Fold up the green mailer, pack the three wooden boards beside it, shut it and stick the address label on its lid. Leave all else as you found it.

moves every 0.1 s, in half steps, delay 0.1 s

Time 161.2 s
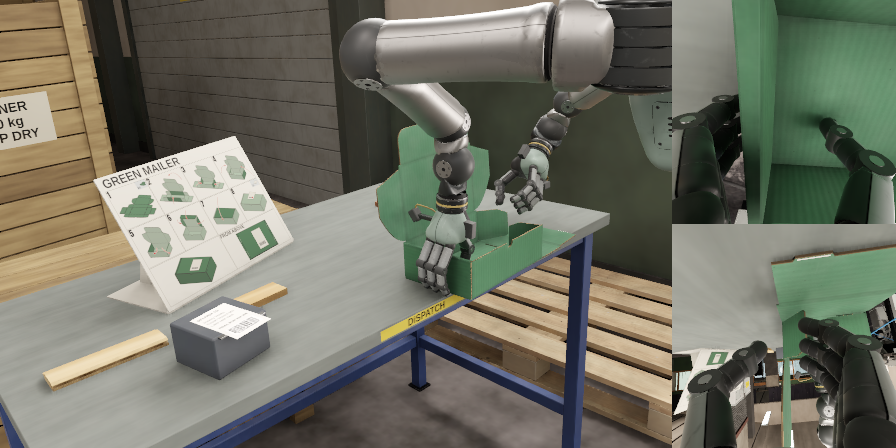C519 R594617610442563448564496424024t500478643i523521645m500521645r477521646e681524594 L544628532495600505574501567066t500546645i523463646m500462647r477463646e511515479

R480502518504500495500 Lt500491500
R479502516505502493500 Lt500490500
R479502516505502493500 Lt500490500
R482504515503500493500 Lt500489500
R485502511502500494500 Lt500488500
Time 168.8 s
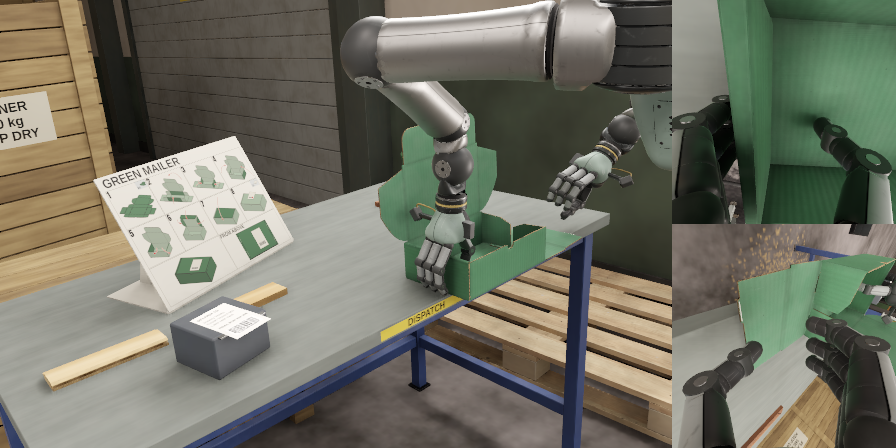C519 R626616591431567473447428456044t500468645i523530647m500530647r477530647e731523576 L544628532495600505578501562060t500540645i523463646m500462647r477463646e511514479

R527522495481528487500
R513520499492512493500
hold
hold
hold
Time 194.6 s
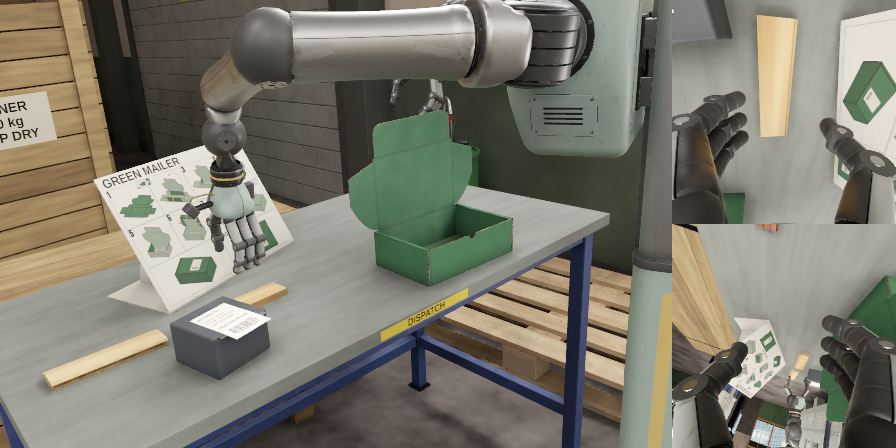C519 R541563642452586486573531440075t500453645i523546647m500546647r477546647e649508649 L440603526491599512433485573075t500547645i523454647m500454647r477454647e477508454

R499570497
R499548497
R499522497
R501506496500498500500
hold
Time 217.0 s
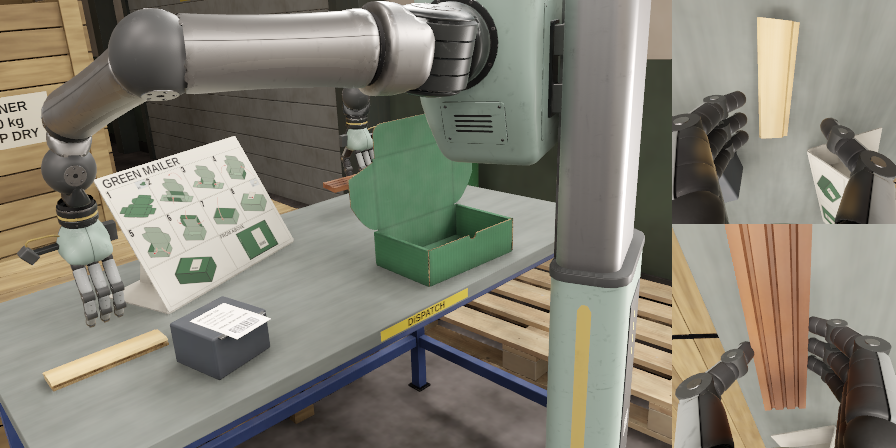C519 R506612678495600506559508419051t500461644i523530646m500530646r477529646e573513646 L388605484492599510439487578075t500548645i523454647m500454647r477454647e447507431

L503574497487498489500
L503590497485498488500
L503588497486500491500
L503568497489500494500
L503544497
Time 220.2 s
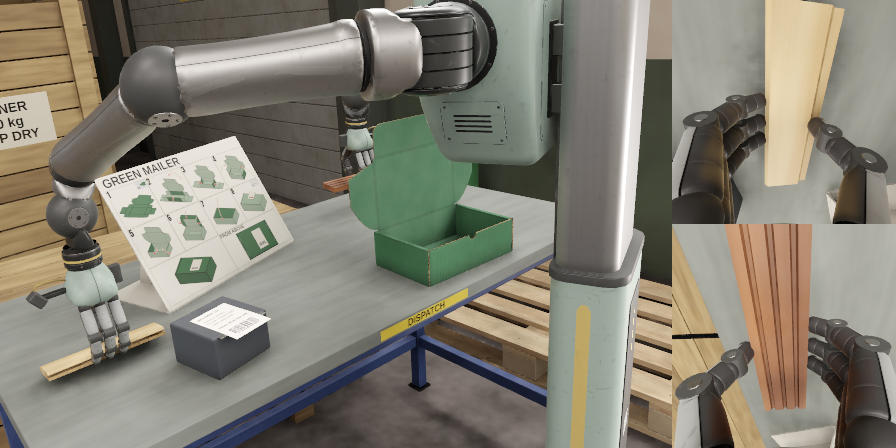C519 R506612678495600506559508419051t500461644i523530646m500530646r477529646e573513647 L389623483501600498437502578042t500534645i523474647m500474646r477475646e443516448

hold
L503478499504500501500
L508456501509498505500
L524430505518494509500
L540412513525488507500e528458408
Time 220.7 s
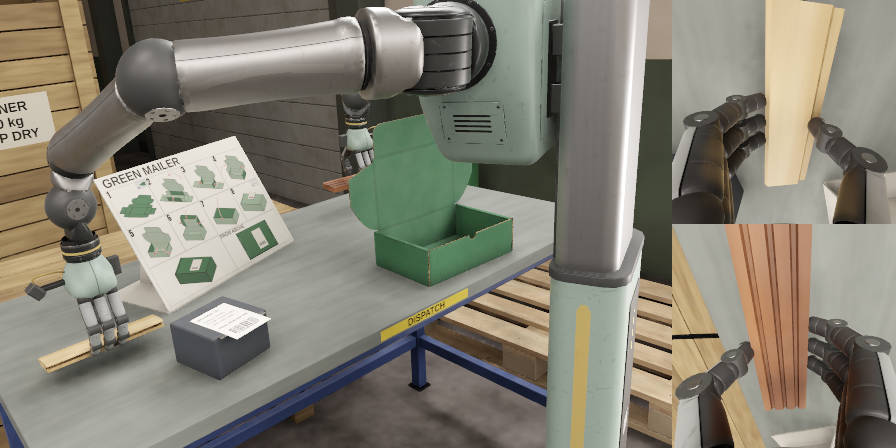C519 R506612678495600506559508419051t500461644i523530646m500530646r477529646e573513647 L389617484499600503436497577042t500534645i523475647m500475646r477475646e445511437

L560408522529480502500
L577410535533476497500
L583412540534474496500
L583414540534474494500
L584418538534474494500
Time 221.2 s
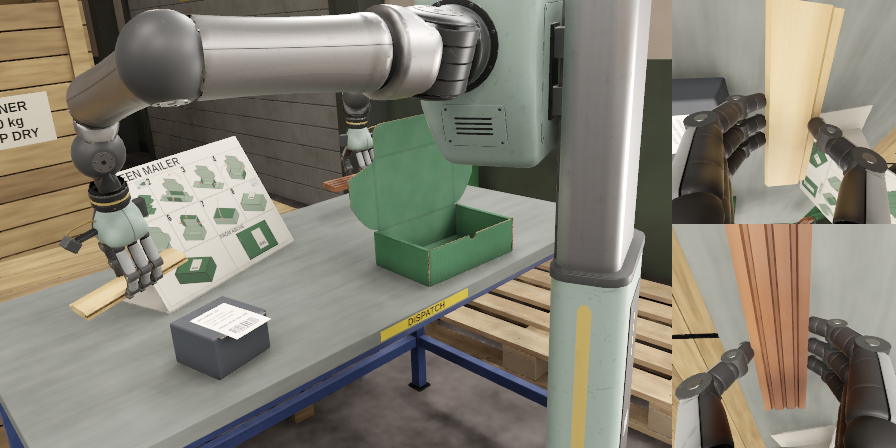C519 R506612678495600506559508419051t500461644i523530646m500530646r477529646e573514646 L408593492494595530422476559041t500534645i523474647m500475646r477475646e458508410

L578424536532476495500
L559442526524482494500
L538460518517488496500
L520482510
hold
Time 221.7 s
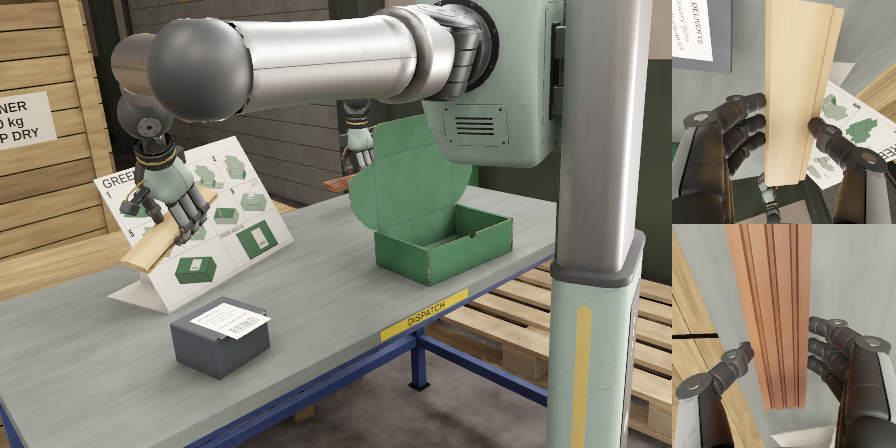C519 R506612678495600506559508419051t500461644i523530646m500530646r477529646e573514646 L423577500490587549413468538041t500534645i523474647m500474646r477475646e467510399

L501498498501500498500
hold
hold
B494500495
B483500487
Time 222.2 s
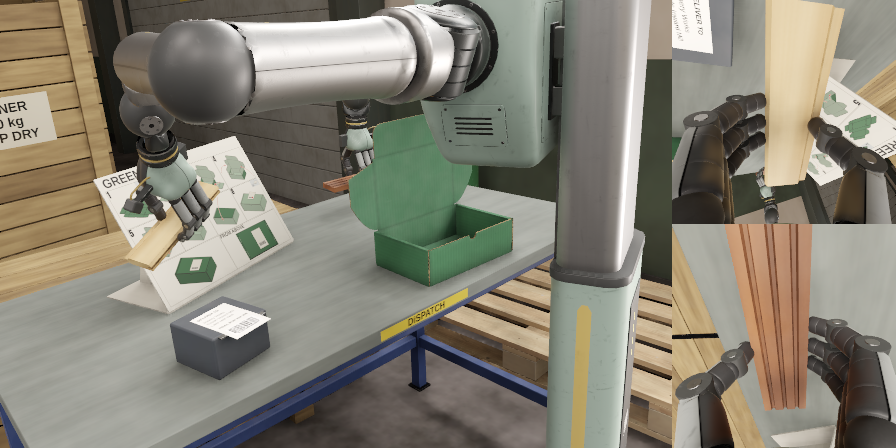C519 R506612678495600506558508419051t500461644i523530646m500530646r477529646e574514646 L423577500491587549413469538041t500534645i523474647m500474646r477475646e467510399

B471500477
B460499469
B451499463
B443500457
B439501453
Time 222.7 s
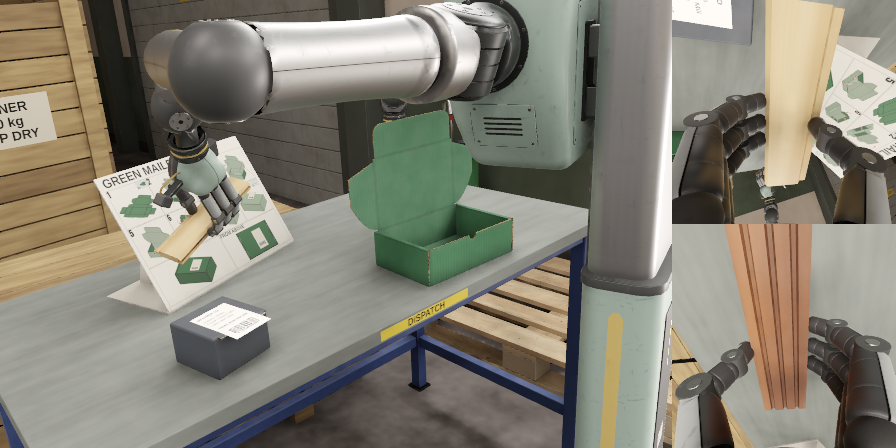C519 R544612674496600507549508413051t500461644i523530646m500530646r477529646e612513633 L442576506496587550417469547041t500534645i523474647m500474646r477475646e475510401

L498502499 B436501450
B436501450
B439500452
B441500454
B448500460
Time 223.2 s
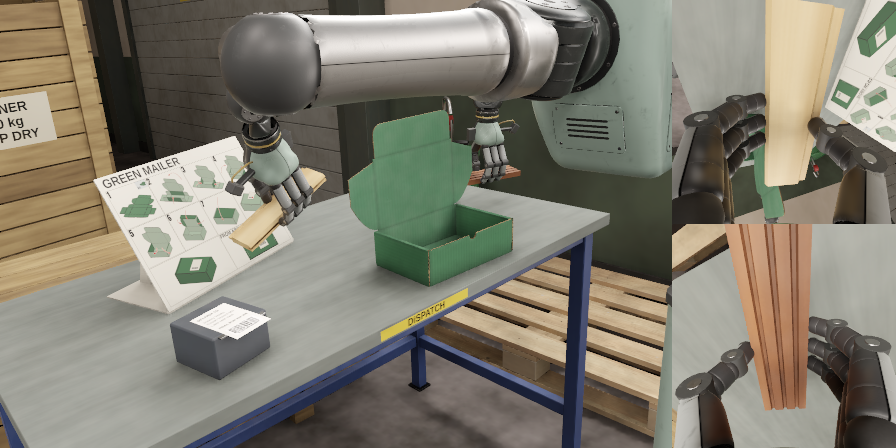C519 R605612657497600507532508406051t500461644i523530646m500530646r477529646e663514604 L473577511505587550428469562041t500534645i523474647m500474646r477475646e486510402

B457500466
B466500473
B478500483
B490500492
hold
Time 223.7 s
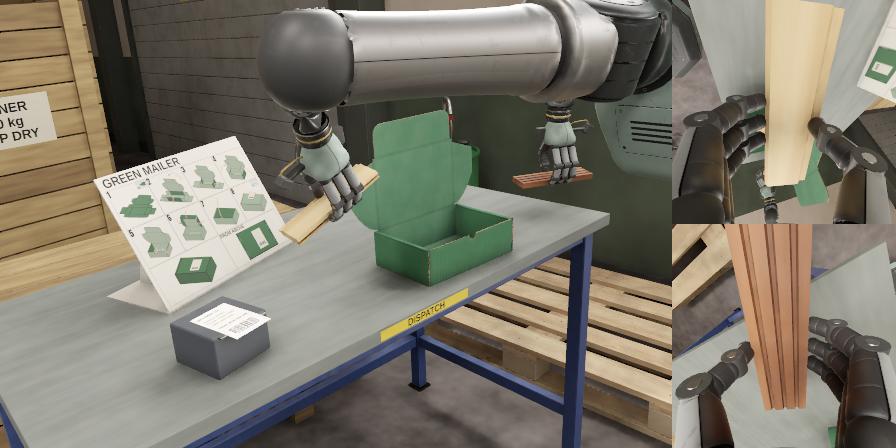C519 R636612643497600508523508403051t500461644i523530646m500530646r477529646e685514588 L491576511510587549434469569041t500534645i523474647m500474646r477475646e491510402

hold
hold
L505494493502500501500
hold
hold
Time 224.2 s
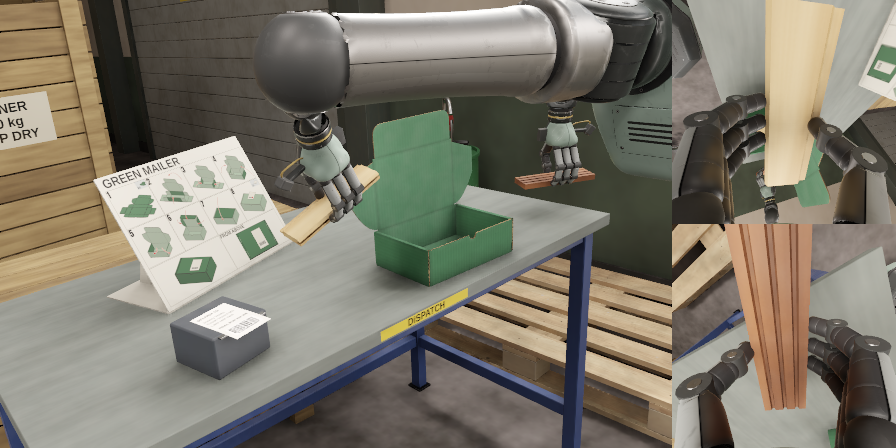C519 R636612643498600508523508403051t500461644i523530646m500530646r477529646e685514588 L490577512511586549434469569041t500534645i523474647m500474646r477475646e491510401

hold
hold
L514502509497500501500
L532508523495500502500
L552514543490502505500
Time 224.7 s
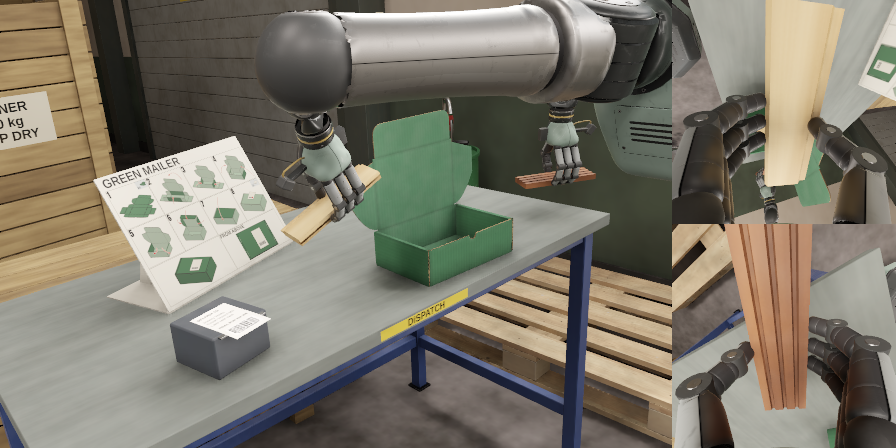C519 R636612643498600508523508403051t500461644i523530646m500530646r477529646e685514588 L492577513510587548434469569041t500534645i523474647m500474646r477475646e490509405

L569522560485502505500
L579526568483502506500
L582526571482502508500e490472648
L584526572482502508500e503474657
L586526573483502506500e519478661
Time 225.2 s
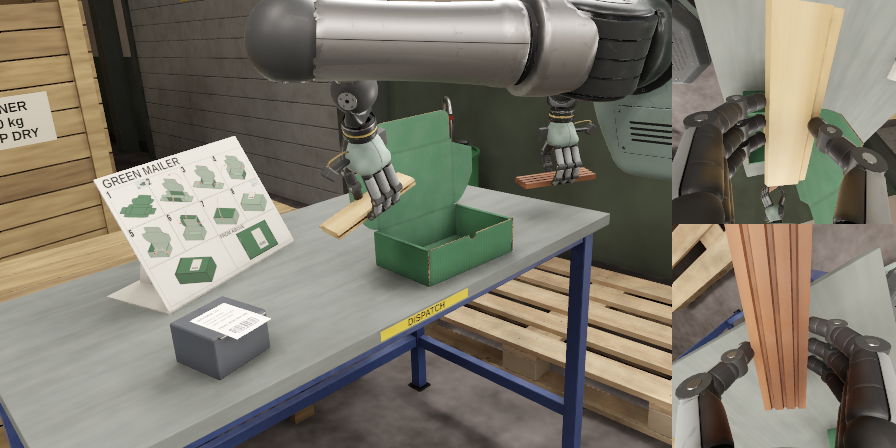C519 R636612643498600508523508403051t500461644i523530646m500530646r477529646e685514588 L512585531505594534437477574041t500534645i523474647m500474646r477475646e486502441

L586530573483502506500
R501496496 L586528573483502506500
L584526572483502506500
L584528572483502506500
L581528569483502506500e591502632
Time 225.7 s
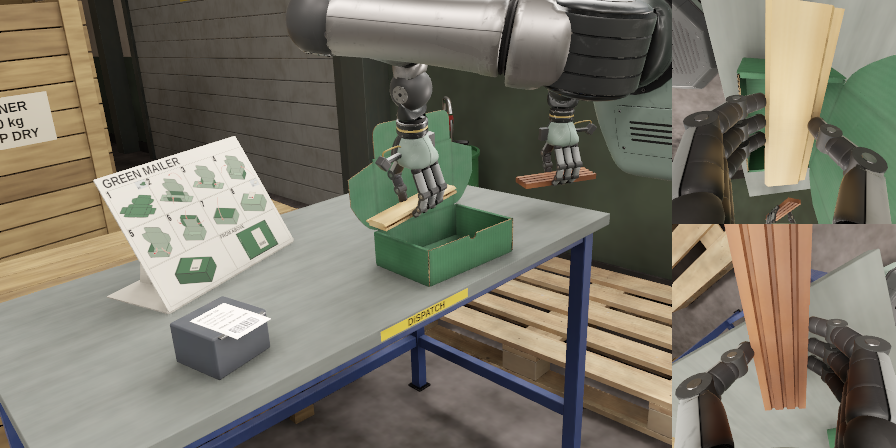C519 R636612643498600508523508403051t500461644i523530646m500530646r477529646e686513588 L535593551500598517440486579041t500534645i523474647m500475646r477475646e501502482

L574526564485502507500e601488617
L556516549489502507500e586490585
L536508529494502504500e556502551
L517504511e526504522
hold
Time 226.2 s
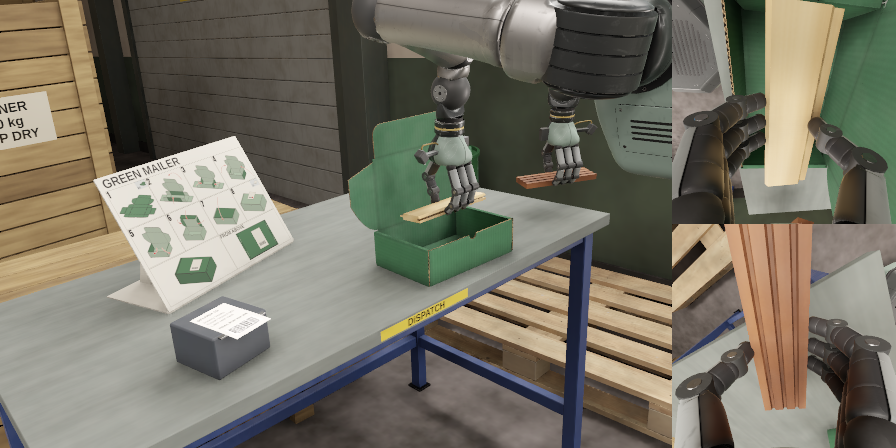C519 R636612643498600508522508403051t500461644i523530646m500530646r477529646e686513588 L551599565495600506442493581041t500534645i523474647m500475646r477475646e519500501

hold
L499498497
L500500500
L497516501498500499500
L494538504497500497500
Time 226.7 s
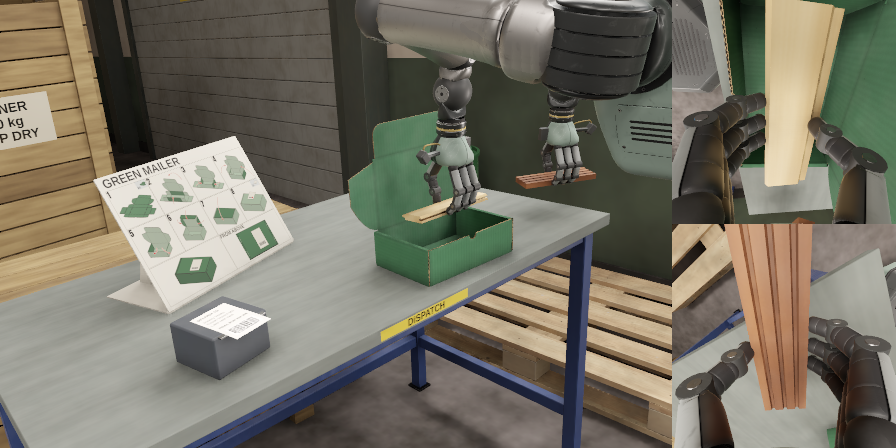C519 R636612643498600508523508403051t500461644i523530646m500530646r477529646e685513588 L551599565496600506442493581041t500534645i523474647m500475646r477475646e519501502

L491562507497500497500
L491576507
L496572505498500499500
L498554499
L499538497
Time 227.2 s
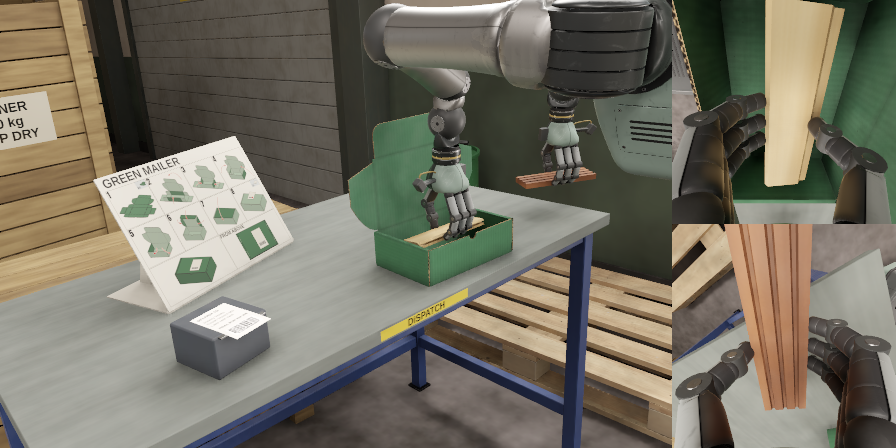C519 R636612643498600508523508403051t500461644i523530646m500530646r477529646e685513588 L550617567498600502441497581041t500534645i523475647m500475646r477475646e523513505

L500528496
L501520498
L501512498501500498500t500487497i500506498m500506499r500505499
L499504497t500495500i500502500m500502500r500502500
Lt500501500i500499500m500499500r500499500
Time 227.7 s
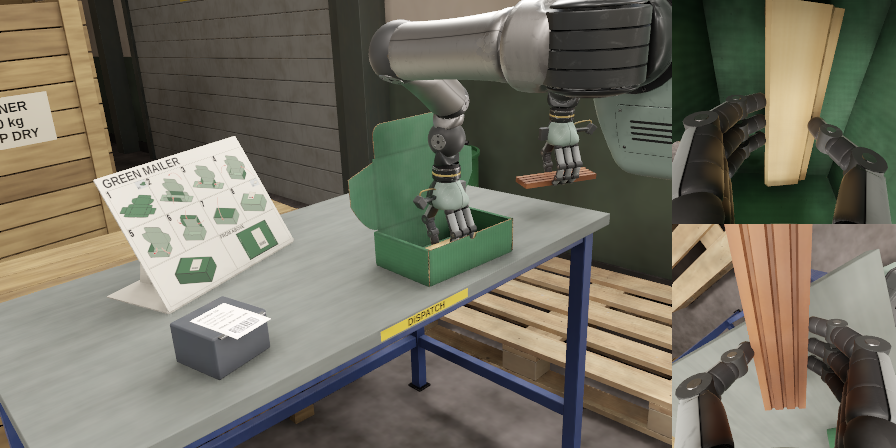C519 R636612643498600508523508403051t500461644i523530646m500530646r477529646e685513588 L550623568498600503441497581042t500534645i523474646m500474646r477474646e523517506

L500502496
Lt500501500i500499500m500499500r500499500
Lt500502500i500499500m500499500r500499500
Lt500504500i500497500m500497500r500497500
Lt500508500i500492500m500492500r500492500
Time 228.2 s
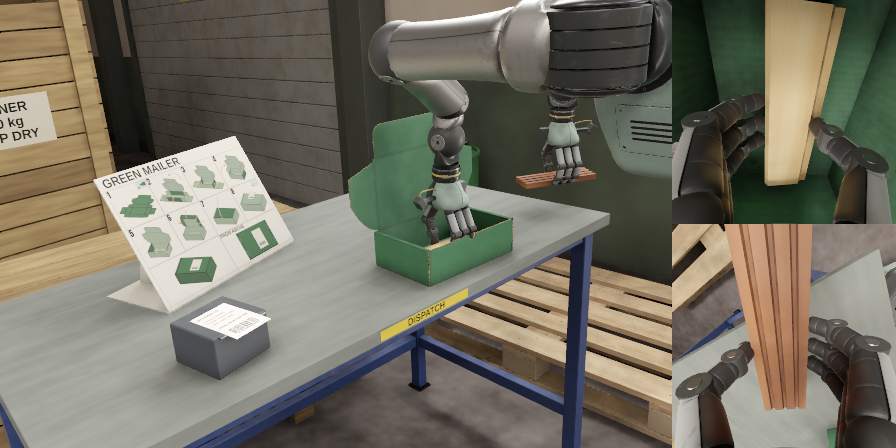C519 R636612643498600508523508403051t500461644i523530646m500530646r477529646e685513588 L550624567498600503441496581045t500535645i523472647m500472647r477473646e523517505

Lt500512500i500488500m500488500r500488500
Lt500512500
Lt500510500
Lt500503500
Lt500497500
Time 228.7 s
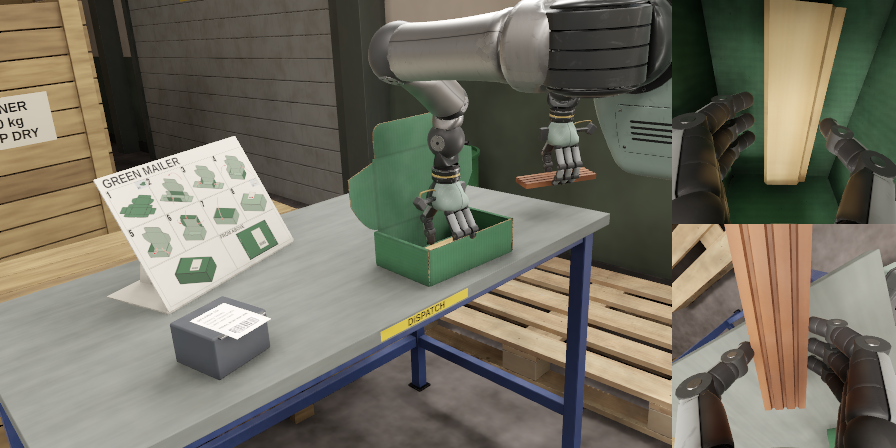C519 R636612643498600508523508403051t500461644i523530646m500530646r477529646e685513588 L550624567498600503441497581070t500549645i523461647m500461647r477461646e523517505

Lt500494500
Lt500494500
hold
Lt500497500
hold
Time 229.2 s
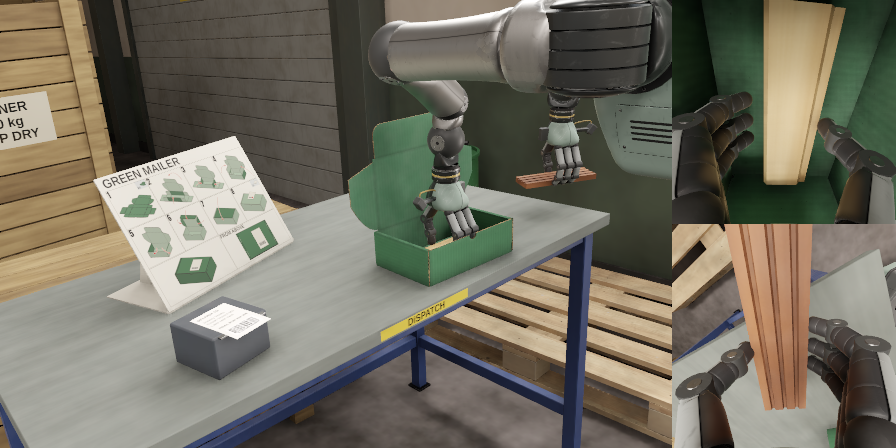C519 R636612643498600508523508403051t500461644i523530646m500530646r477529646e685513588 L550624567498600503441497581065t500544645i523460647m500460647r477460646e523517505

Lt500497500
L498498495
hold
hold
hold
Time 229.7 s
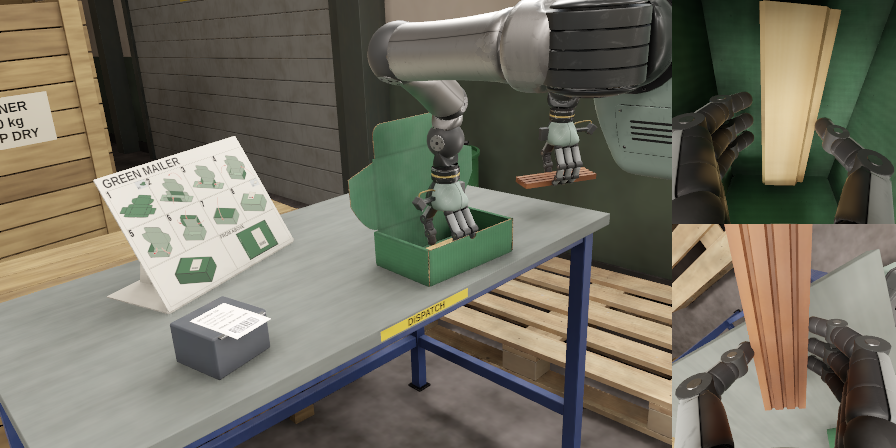C519 R636612643498600508523508403051t500461644i523530646m500530646r477529646e685513588 L549624567498600503441497581063t500541645i523460647m500460647r477460646e523517505

R501488481 L501478496
R500476460500498500500 L502452494498500499500t500498500i500502500m500502500r500502500
R501458430500496500500 L504418489t500495500i500505500m500505500r500505500
R498446408500494500500 L508398478503500499500t500492500i500509500m500509500r500509500e478434479
R485448396500492500500e535476487 L515398454508500495500t500489500i500511500m500511500r500511500
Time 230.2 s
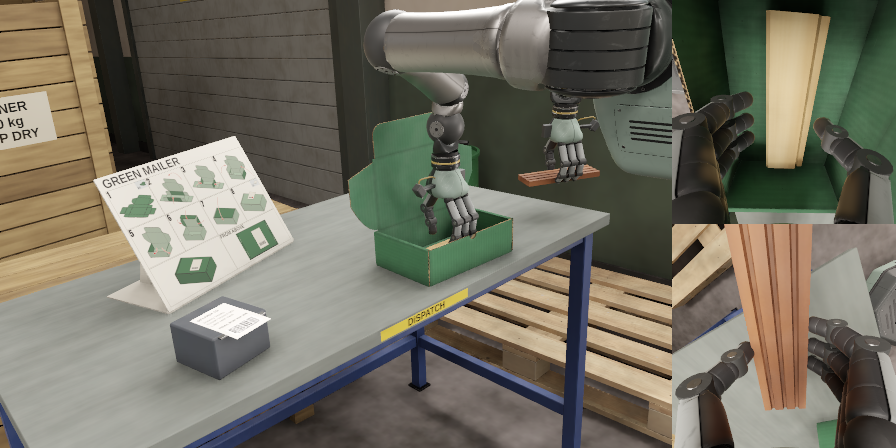C519 R636606632498600508525508403051t500461644i523530646m500530646r477529646e696510585 L550611566499600502441497581057t500539645i523463647m500463647r477463647e519506502

R466460396500492500500e508470495 L514412433515500489500t500488500i500511500m500511500r500511500
R440474398498490499500e472478507 L492426424520500475500t500488500i500511500m500511500r500511500
R418488405499488497500e447488516 L465438429525500462500t500496499i500503499m500502499r500502499
R410496411499488497500e427480519 L433438451529502451500t500499500i500501500m500501500r500501500e397512325
R414498417498488499500e420476515 L410436473530502447500t500498500i500503500m500503500r500502500e426524332
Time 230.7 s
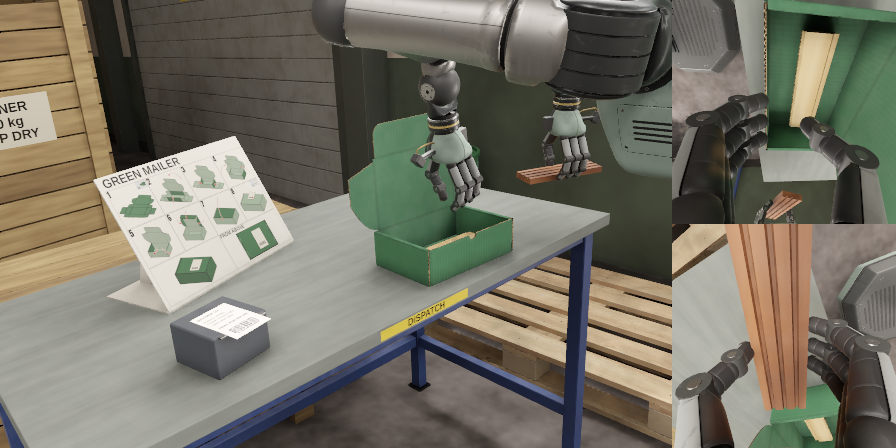C519 R621599606497600508534508406051t500461644i523530646m500530646r477529646e688504587 L548589549520596521441495580032t500526645i523476646m500476646r477476646e493501468

R414498417497488501500e414484513 L397430483532502444500t500497500i500502500m500501500r500501500e447538339
R413498412499488502500e405492509 L392428487534502442500t500490498i500505499m500505499r500505499e469544365
R408498410500486500500e390484504 L386432498536500445500t500499500i500501500m500502500r500502500e486540405
R407498412498486499500e384478495 L387442511532500450500t500497500i500502500m500502500
R405498411498488499500e383486488 L389452535526500459500t500502501i500500501m500500501
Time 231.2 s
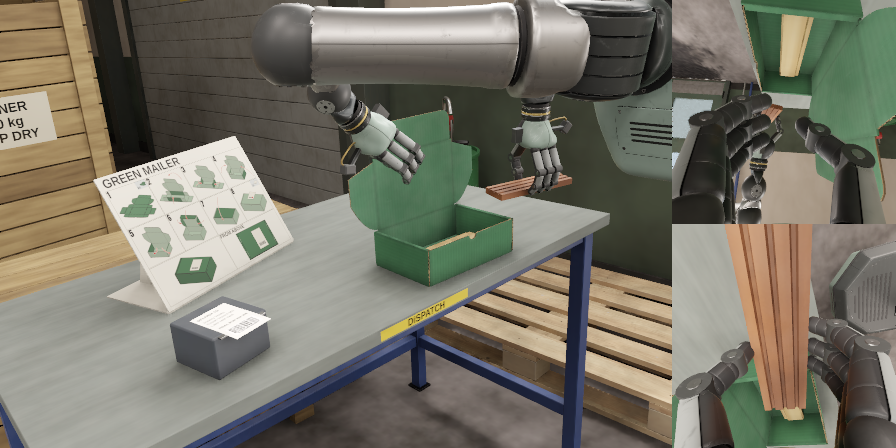C519 R596599582497600507545508411051t500461644i523530646m500530646r477529646e661499588 L520570547562564545441501580024t500521644i523479646m500479646r477479646e485510437

R407500412500488500500e386496481 L399466554518500470500
R406500426499488502500e389500471 L427480552511502481500
R403498445499488502500 L454486538508500490500
R400496471499490502500 L480492520504498495500
R400496494499492502500 L496494505
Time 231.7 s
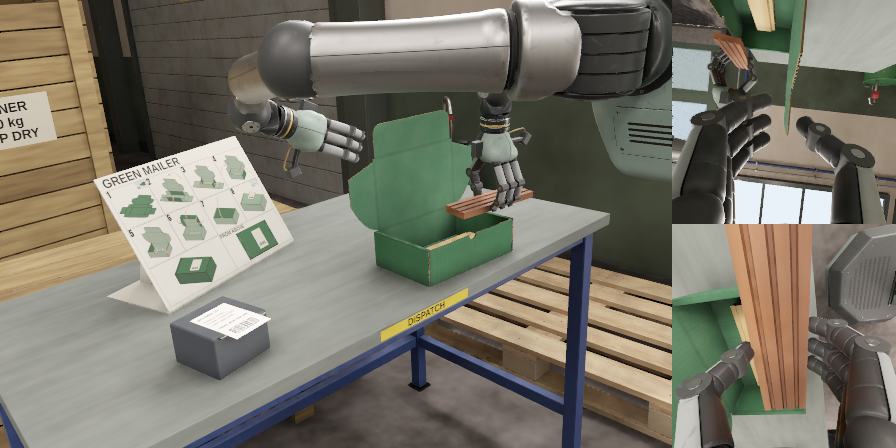C519 R568599563496600506555507417051t500461644i523530646m500530646r477529646e632498580 L498562559574543552442503581025t500522645i523479647m500479647r477479646e487513450

R416498507499494502500
R443498511500494500500
R471498508
hold
hold
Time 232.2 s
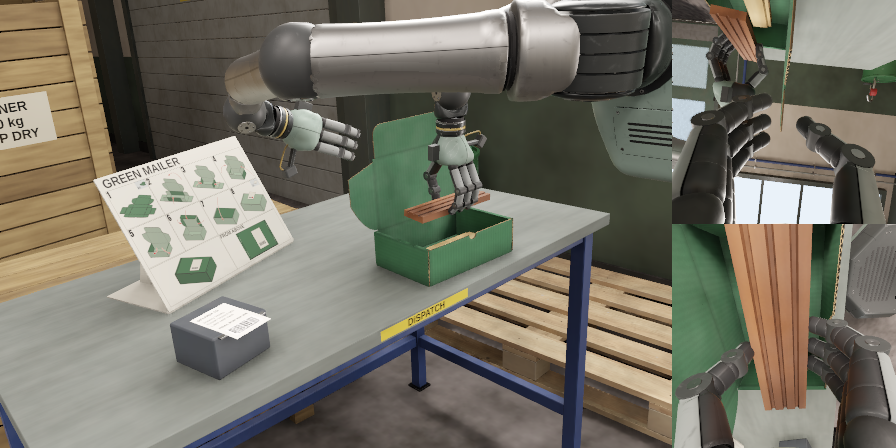C519 R551599565497600505559506419051t500461644i523530646m500530646r477529646e621500574 L498562559574542552442503581025t500522645i523479647m500479647r477479646e487513450

hold
hold
hold
L504500500
R504498501 L506500502
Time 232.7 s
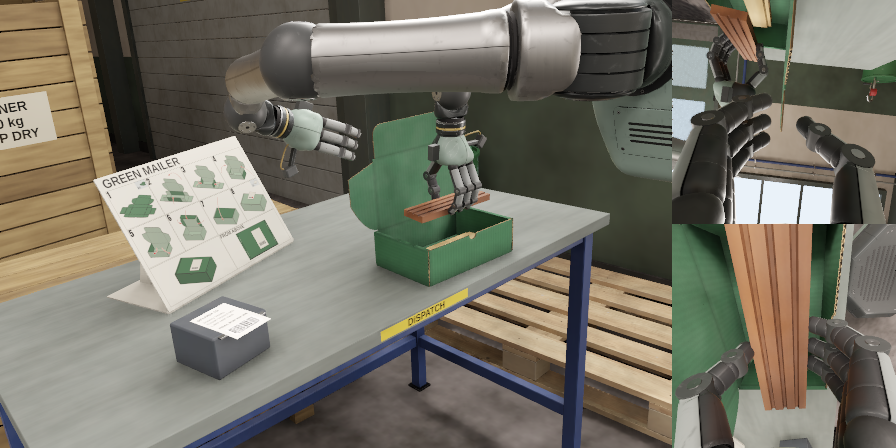C519 R551599565496600506558507419051t500461644i523530646m500530646r477529646e621500575 L498562559574542552441503581025t500522645i523479647m500479647r477479646e487513450

hold
hold
hold
R500518504496500499500
R496544509493500495500
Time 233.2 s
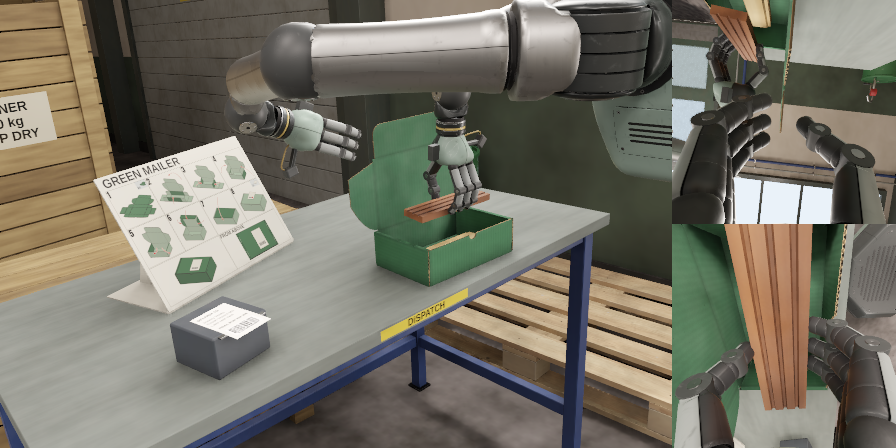C519 R551599565496600505558507419051t500461644i523530646m500530646r477529646e620501575 L498562559574542552441503581025t500522645i523479647m500479647r477479646e487513450

R493568512493500495500
R494580511494500498500
R498570506496500499500
R501548503
R504528501
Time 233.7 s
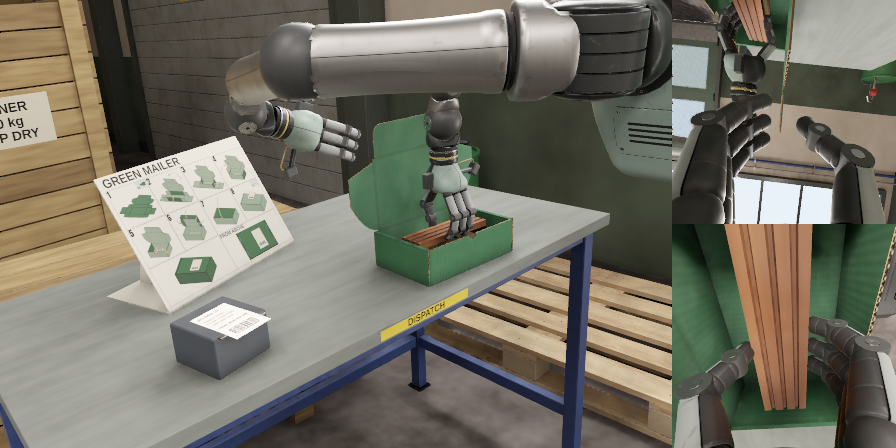C519 R549617568500600500559500419051t500461644i523530646m500530646r477529646e615513572 L498562560574542552441503581025t500522645i523479647m500479647r477479646e487513450

R503518497t500514498i500493499m500493499r500492498
R501508498t500505500i500498500m500498500r500497500
R503502499t500499500i500501500m500501500r500501500
hold
Ri500501500m500501500r500501500
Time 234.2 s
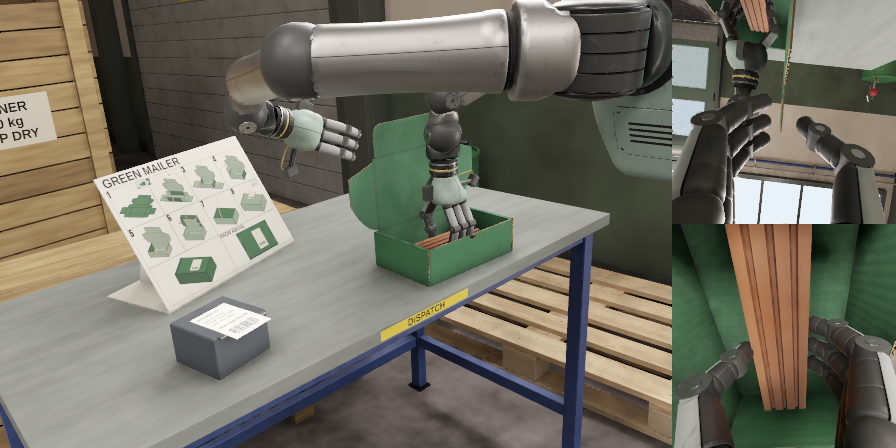C519 R549621568500600500559500419054t500459645i523532647m500531647r477531647e615515572 L498562559574542552441503581025t500522645i523479647m500479647r477479646e487513450

Rt500499500i500501500m500501500r500501500
Rt500497500i500503500m500503500r500503500
Rt500493500i500508500m500508500r500508500
Ri500509500m500510500r500510500
Rt500497500i500507500
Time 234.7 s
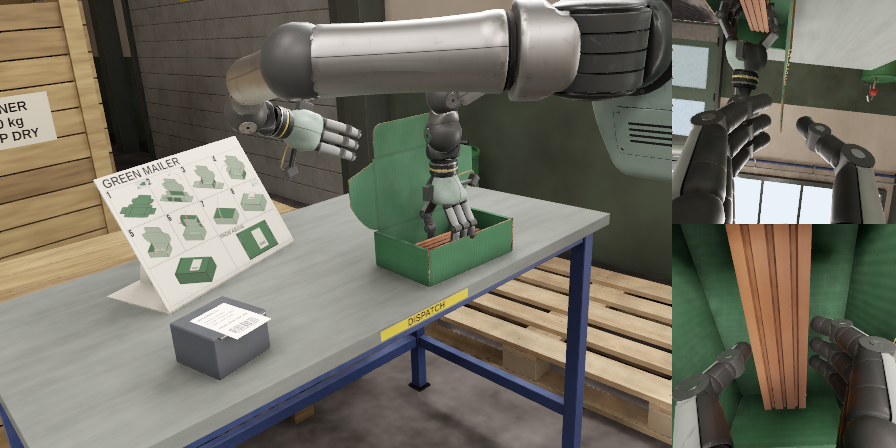C519 R549621568500600500559500419066t500454645i523538647m500538647r477537647e615515572 L498562559574542552441503581025t500522645i523479647m500479647r477479646e487513450

Rt500500501
Rt500502500
Rt500503500
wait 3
R504478500e498482499
R506454496t500502500i500498500m500498500r500498500 L504496501
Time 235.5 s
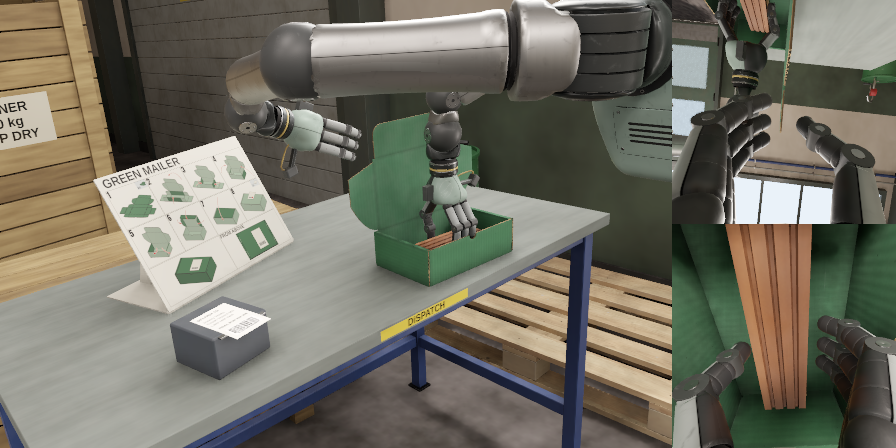C519 R549621568500600500559500419068t500456645i523541647m500542647r477541647e615513572 L498562559574542552441503581025t500522645i523479647m500479647r477479646e487513450

R513422488503500503500t500505500i500495500m500495500r500495500
R524406477504500506500t500509500i500491500m500491500r500491500
R545414459506500507500t500511500i500489500m500489500r500489500
R567436440504500508500t500512500i500489500m500489500r500489500
R585460427497500507500t500512500i500489500m500489500r500489500
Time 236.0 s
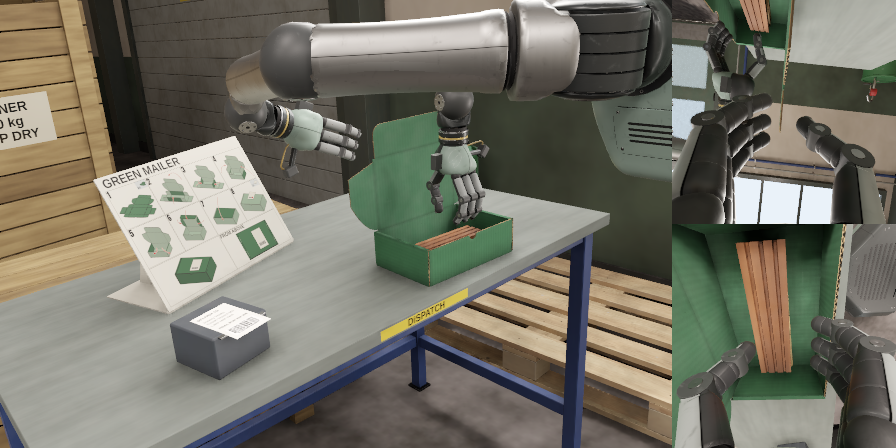C519 R556600560495600504558506419050t500465645i523532647m500532647r477532647e627500578 L498562560574542552442503581025t500522645i523479647m500479647r477479646e487513451

R593478428493500508500t500511500i500495500m500495500r500495500e571490533
R593480458487500512500t500505500i500495500m500495500r500495500e599496539 L502498501
R585474502481500516500t500501500i500499500m500499500r500499500e634500542
R572466548475498522500t500504499i500496499m500496499r500496499e669502533
R563460583473498526500t500501500i500498500m500498500r500498500e685514518
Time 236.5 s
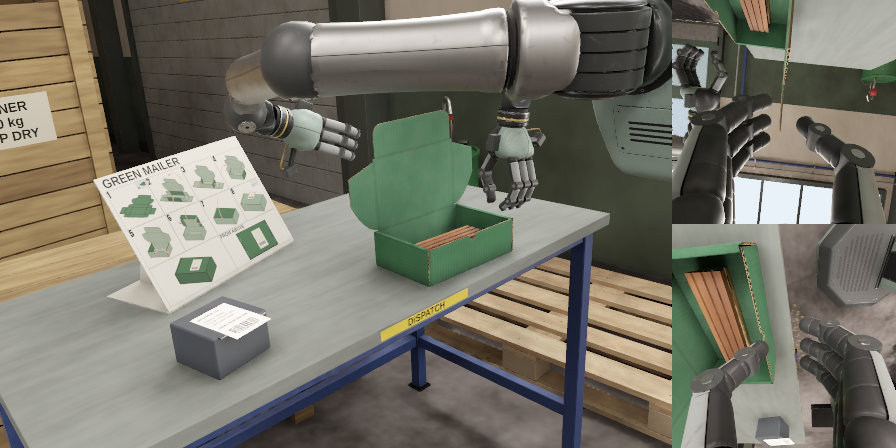C519 R579593551482598493558505419031t500475645i523523647m500524647r477523647e659498588 L498562560574542552441503581025t500522645i523479647m500479647r477479646e487513451

R560458603470500529500t500503499e682528498 L504498500
R557458611469500531500t500509497i500496499m500496499r500495499e657530480
R542460616472498528500t500499500i500499500m500499500r500499500
R519464620476500523500t500499501
R487474619483500517500
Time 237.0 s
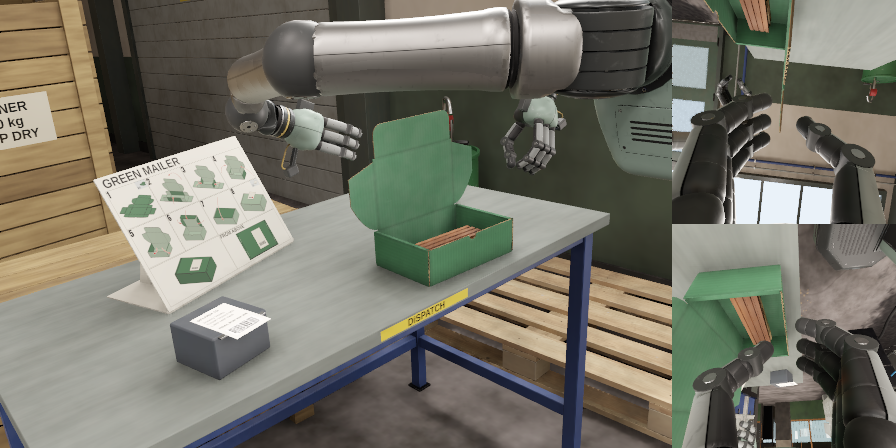C519 R592581580457585469558499419023t500479644i523520646m500520646r477520646e695504585 L499562560574542552441503581025t500522645i523479647m500479647r477479646e487513451

R461484616489500511500
R445488614493500508500r500501500
R444492605495500507500e393490518
R457492582
R473492556501502503500
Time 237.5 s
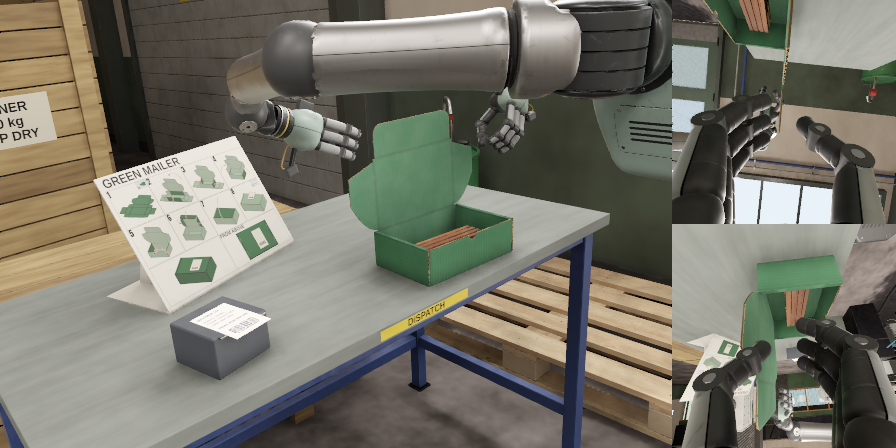C519 R581578611450577460559497419026t500478645i523521646m500521646r477521647e673503589 L498562560574542552441503581025t500522645i523479647m500479647r477479646e487512451

R488494527
hold
R503498499
hold
hold
